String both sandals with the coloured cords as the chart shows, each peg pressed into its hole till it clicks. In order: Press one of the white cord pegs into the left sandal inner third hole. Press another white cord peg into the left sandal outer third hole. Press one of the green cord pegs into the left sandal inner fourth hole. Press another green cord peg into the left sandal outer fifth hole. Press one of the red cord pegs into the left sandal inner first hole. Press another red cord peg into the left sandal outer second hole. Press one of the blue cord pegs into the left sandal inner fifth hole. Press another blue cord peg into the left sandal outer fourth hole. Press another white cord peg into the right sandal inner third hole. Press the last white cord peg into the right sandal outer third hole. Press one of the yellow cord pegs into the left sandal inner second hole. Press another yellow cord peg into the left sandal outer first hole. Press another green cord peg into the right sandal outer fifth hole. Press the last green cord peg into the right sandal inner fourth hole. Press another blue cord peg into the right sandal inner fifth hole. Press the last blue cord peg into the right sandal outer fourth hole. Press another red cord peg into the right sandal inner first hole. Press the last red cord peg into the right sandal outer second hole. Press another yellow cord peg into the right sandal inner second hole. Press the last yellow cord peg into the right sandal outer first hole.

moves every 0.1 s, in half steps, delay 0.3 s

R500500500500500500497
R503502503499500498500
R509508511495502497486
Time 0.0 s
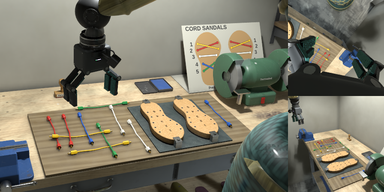C527 R472623490501600500422500437112e579513484

R522522526488504492500
R536536545480506486480
R547548560473508478500
R556558568468510475478e504562600
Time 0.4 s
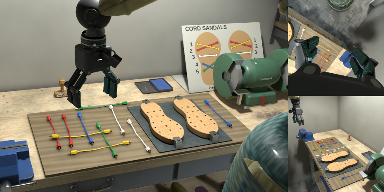C527 R474624492503600497421500438096e580513485

R560562570466510476500e508572604
R563562573465510478480e510576597
R562560571465510478500e508578591
R560562570465510478490e508582586
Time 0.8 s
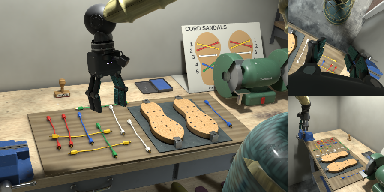C527 R484635505517595475418500443063e580523503

R560562570465510478500e508584580
R560564570465510478500e510590576
R559566568465510480500
R556570562463510482500
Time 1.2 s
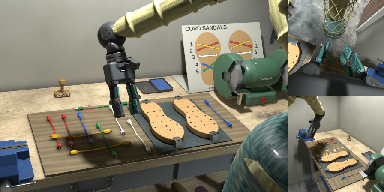C527 R498648521529581449413500450042e583540523

R549576553466510482500
R535584541467510483500
R521578524474506488500
R512560511482504492500e487568525
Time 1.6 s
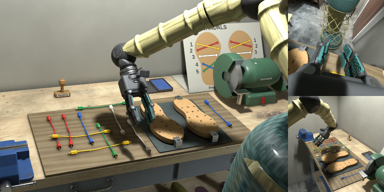C527 R511663535534559427409499457042e585561539

R504532502e495540515
R500512497499500498500e500516506
R500500497500500500500
hold
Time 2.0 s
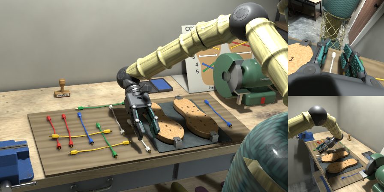C527 R515678540535542416408500462042e582580547

hold
hold
R499500498
hold
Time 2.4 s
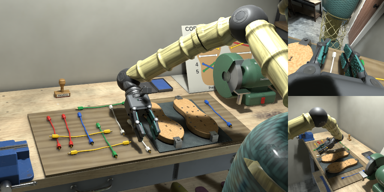C527 R515679540535542416408500462042e582582548

hold
R499500498500500500490
R500508494
R502516490500500500483
R501522489
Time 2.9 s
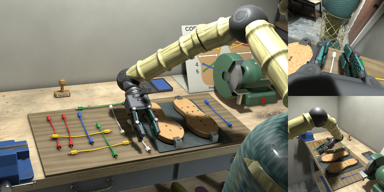C527 R515679540535542416408500462042e582582548

R501520489
hold
R500502497
hold
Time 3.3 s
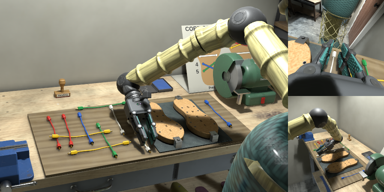C527 R515683538535542416408500462025e581583548

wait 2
R500502497
R500506494
R502510493
R502510493
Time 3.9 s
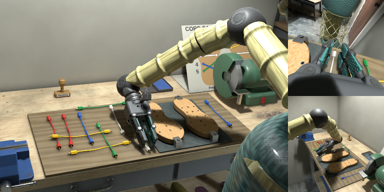C527 R515683537535542416408500462025e581584548

R500508494
R499508493
R500500500
R500500500
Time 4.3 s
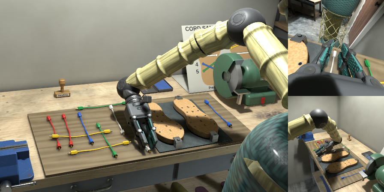C527 R516685536535542416408500462025e581584549

hold
hold
hold
hold
R499500498500500500490
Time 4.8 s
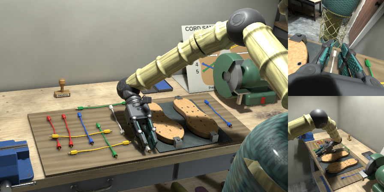C527 R516686536535542416408500462025e581584548

R499500498500500500490
R500500497500500500478
hold
hold
hold
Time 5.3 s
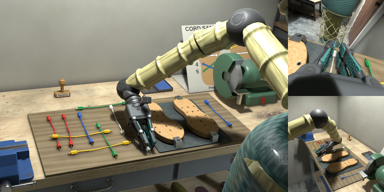C527 R516686536535542416408500462015e581585548

R501486502
R504468505503502500500
R509442508508512503500
R515422511515522505500
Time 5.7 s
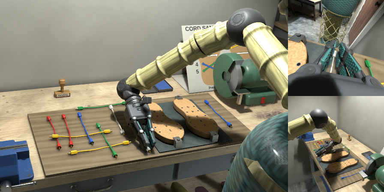C527 R516686536535542416408500462013e581584548

R520410511522530507500
R523406512526536506500e607400474
R525408513528540505500e612402464
R527412519528542502500e605406454
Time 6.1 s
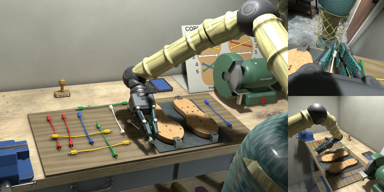C527 R518674538526548416405500470013e589573547

R534418527528540499500e597412447
R539428535530540498500
R544446544529540496500
R550460552529540494500
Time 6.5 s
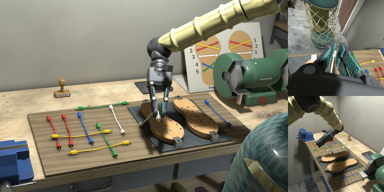C527 R522657540504563423400500495013e613552539

R553476558526540491500
R551486559526540488500
R550492560527538485500e517452446
R550494560527538485500
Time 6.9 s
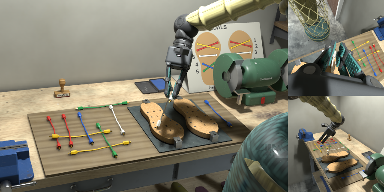C527 R531644548484578440403500526013e630536527

R550498560525540483500
R548500562524540479500
R544502563523540478500
R541506563522540476500
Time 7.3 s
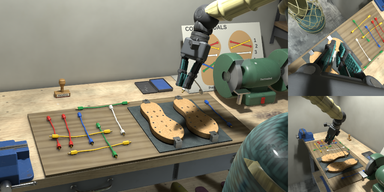C527 R544641563476591465418500557013e635526515

R540518558519540476500e413476470
R532534552517538474500e398490480
R514552535515532471500e373500485
R499566517515522468500e355512485
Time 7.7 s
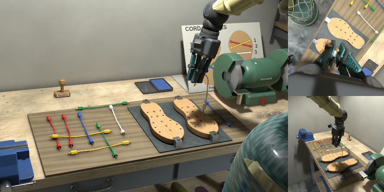C527 R555641577483598487439500579013e624517505

R487570500515512466500e343520480
R478570490515504466500e335532474
R468566485515500466500e331542466
R462566483515500466500e334554461
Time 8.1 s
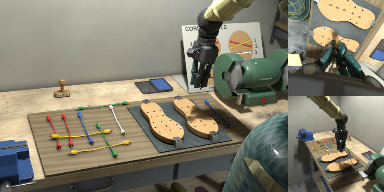C527 R559651585501600501460500591013e600517502

R463562485512498468500
R468556485509498474500
R480544489507500483500
R489528494
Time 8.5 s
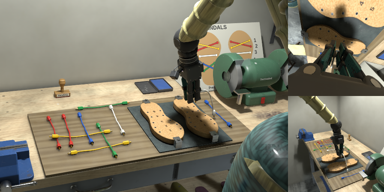C527 R554665583526596511462499593013e566525495

R497514497502500499500
hold
R499500498
hold
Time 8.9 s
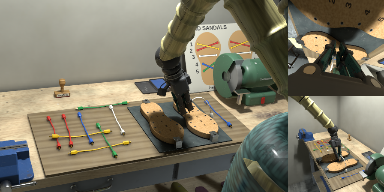C527 R549675581539591516462500592013e548535491

hold
hold
hold
hold
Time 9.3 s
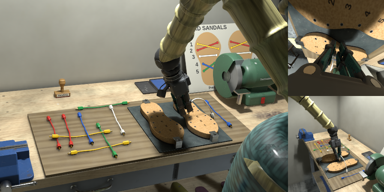C527 R549675581539591517462499592013e547536491

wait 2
R502506496
R505512493
R505510493
R503506495
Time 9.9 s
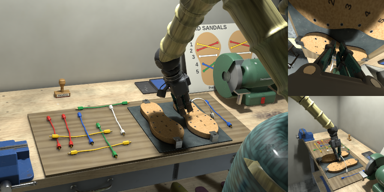C527 R549676581539591517462499592013e547536491

R502506496
R500508497
R500508500
R500510500
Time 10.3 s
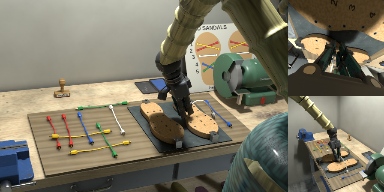C527 R550678580539591517462499592013e546536491

R500510500
R500510500
hold
hold
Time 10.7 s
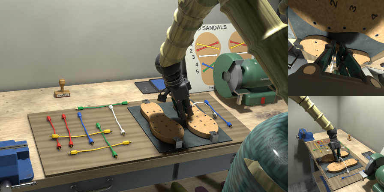C527 R550680580539591517462499592013e546537492

hold
R500510500
R500516500
R500520500
R500520500
